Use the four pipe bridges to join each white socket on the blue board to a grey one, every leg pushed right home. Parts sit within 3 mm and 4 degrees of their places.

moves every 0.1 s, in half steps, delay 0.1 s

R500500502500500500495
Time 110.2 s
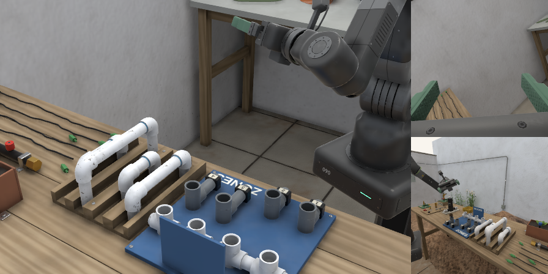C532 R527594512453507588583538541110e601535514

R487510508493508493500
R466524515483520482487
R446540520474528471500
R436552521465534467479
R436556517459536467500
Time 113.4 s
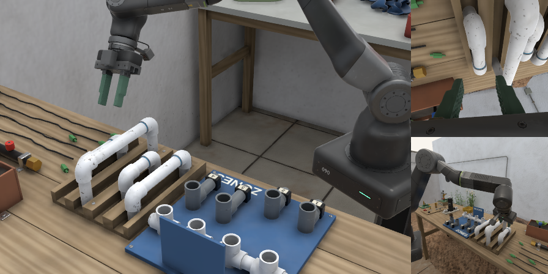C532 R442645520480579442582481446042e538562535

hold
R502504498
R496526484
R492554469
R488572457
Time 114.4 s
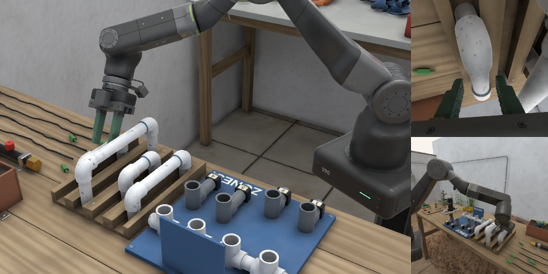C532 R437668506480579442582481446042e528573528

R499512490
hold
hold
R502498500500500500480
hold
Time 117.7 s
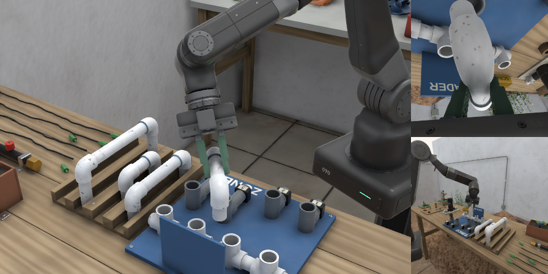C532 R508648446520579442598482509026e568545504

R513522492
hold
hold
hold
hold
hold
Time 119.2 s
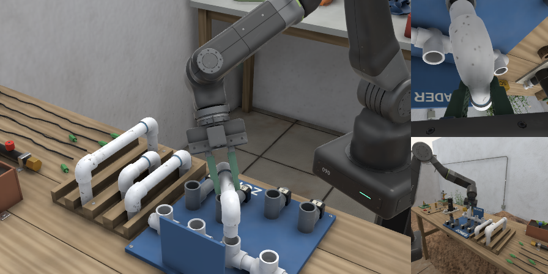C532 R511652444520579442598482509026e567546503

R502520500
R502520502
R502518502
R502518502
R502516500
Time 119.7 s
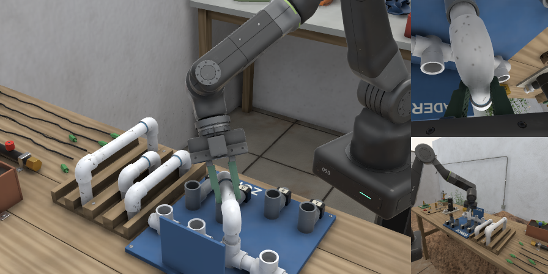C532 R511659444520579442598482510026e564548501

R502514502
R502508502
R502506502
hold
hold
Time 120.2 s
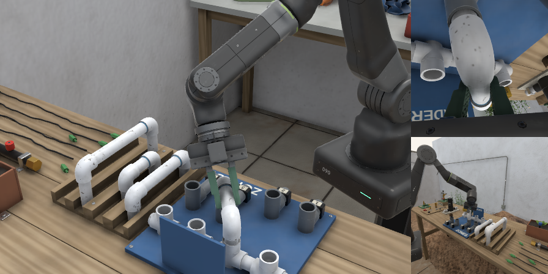C532 R511661444520579442598482510026e563549501

R502506502500500502516
hold
hold
hold
hold
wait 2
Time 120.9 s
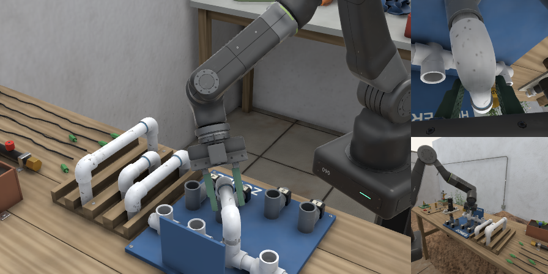C532 R511662444520579442598482509042e563549501

hold
R498470512
R490442526500502500500
R477438548501514504500
R463454564501524506500
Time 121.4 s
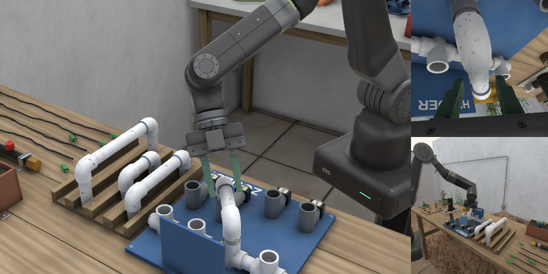C532 R508652450516579441599484505042e567545506

R455478569501530508500
R451498568501534510500
R451508568501536510500
R451512568501538510500
R453514567501538510500
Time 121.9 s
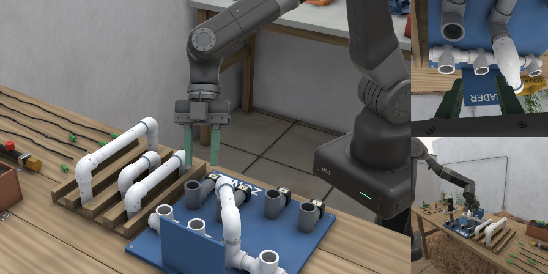C532 R496651467493580440597491477042e570543513

R453512567503536510500
R451512570503534510500
R452512572501532510500
R459510565501524508500
R469508551501512504500
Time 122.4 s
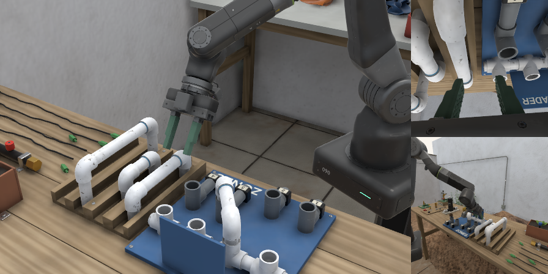C532 R481655487467579448584500446042e568543519

R482504529
hold
R502498500
hold
hold
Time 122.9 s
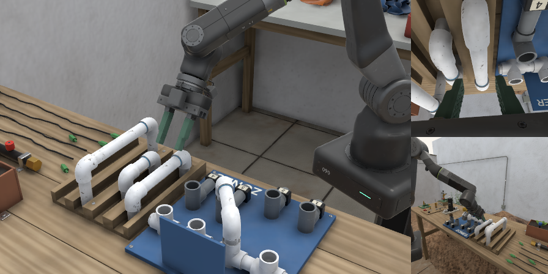C532 R479656491466579449584500445042e566544521

hold
hold
R504498497
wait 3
R494516489
R487536478502502500500
R482546470
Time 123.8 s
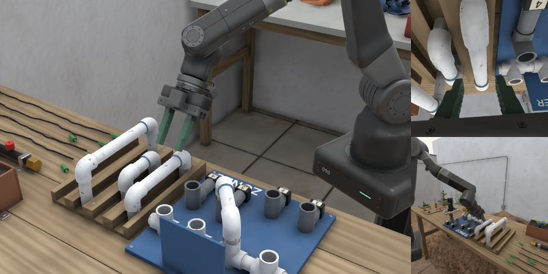C532 R478658489466579449583500445042e563545519

R481546468
R484542472
R489536477500500500494
R492526483
R494516489
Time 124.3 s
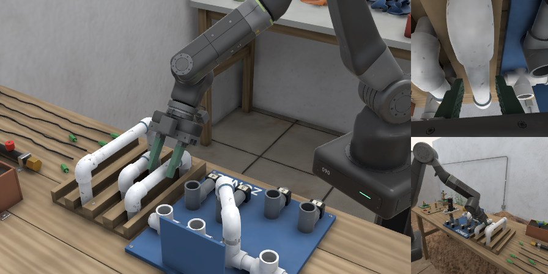C532 R473669482466580450583500445042e554551515

R499508494
hold
hold
R502496500500500500480
hold
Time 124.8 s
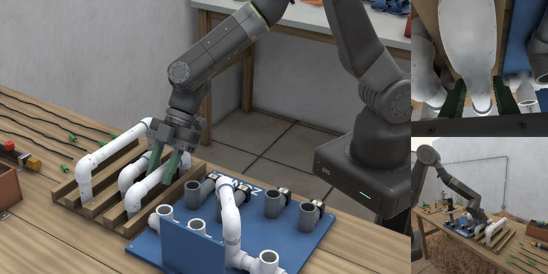C532 R472672480466579450583500444036e552552513

R502498500
hold
hold
hold
R502466500
R506434497
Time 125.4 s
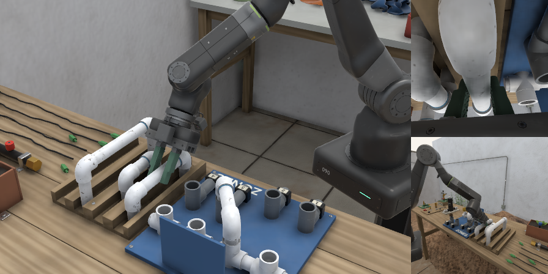C532 R472671480466580450583500444026e552552513

R524414486500498500500
R542410472500496500500
R561418459500490502500
R575432449500484500500
R583444444500482500500
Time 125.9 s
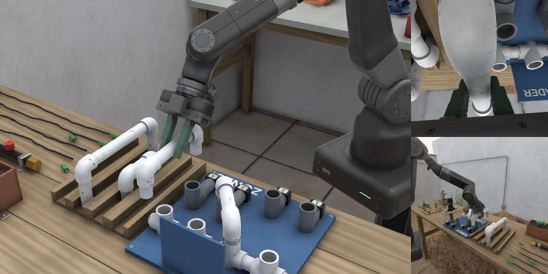C532 R484648472470580448587500450026e574541515

R587452441498480500500
R589458441498478500500
R590462439500478500500
R592468438500480500500
R594478438500480500500
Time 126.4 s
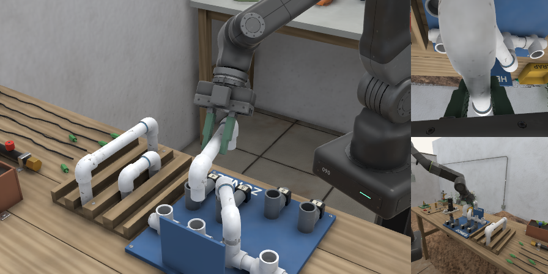C532 R506638457479580443594501466026e588536516

R592494438500480500500
R589514441500480498500
R574544449498482498500
R557568462498486500500
R533570479
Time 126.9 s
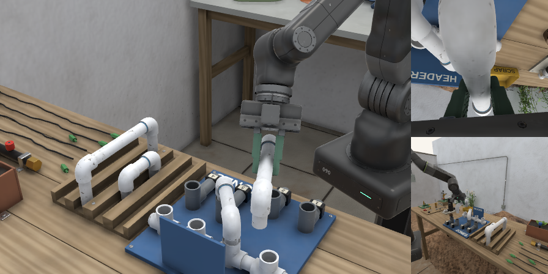C532 R529643442489579440599500483026e597535515

R513556494500498500500
R502530502
R500510502
hold
R502498502
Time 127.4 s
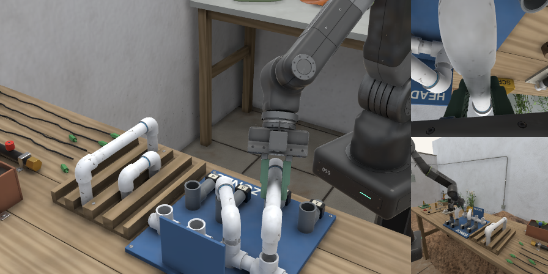C532 R531653440490579440599501485026e591537509

hold
R500504502
R500512500
R500518500500500498500
R502520502
R500520502
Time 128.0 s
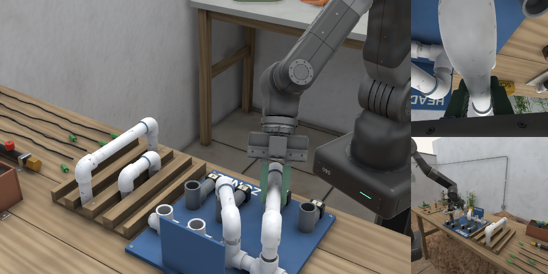C532 R532657440491579440599500485026e588538507

R500520502
R502520502
R502516502
R500512502
R500508502
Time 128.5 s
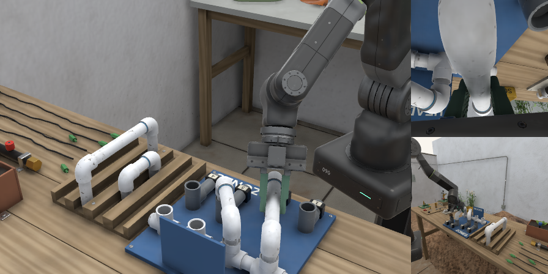C532 R531662440491579440599500485026e585539504

R502504502
hold
hold
R502506500500500500516
hold
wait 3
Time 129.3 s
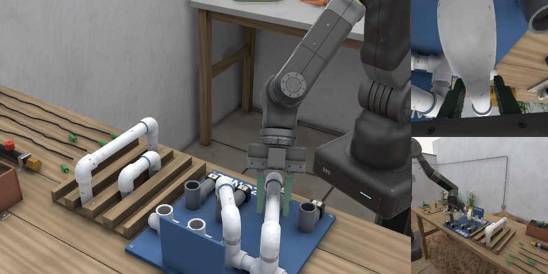C532 R532662440491579440599500485042e584540504

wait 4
R500498502
hold
R501500504
R500500502
hold
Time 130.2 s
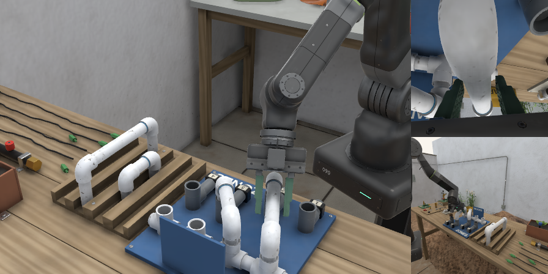C532 R531663440491579440599500485042e584540504

hold
R503472510
R501444522
R486434542
R466442555502502502500
R443460565503510504500
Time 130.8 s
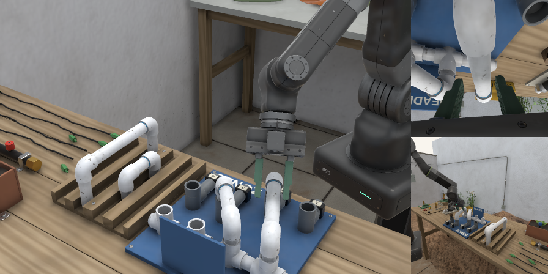C532 R529652446490579440599500485042e592536513

R429480569505516505500
R421496570507518505500
R419502568507520507500
R419506568505520509500
R419508568505520509500
